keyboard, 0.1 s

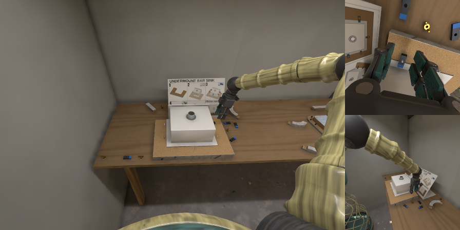R 326 654 755, -15 99 0, 4 1 -100, 43. Base. Head -19 41. Camera 1610, 0 66 75, 100 0 0

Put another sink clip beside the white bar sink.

> d19 f13 w5 l1
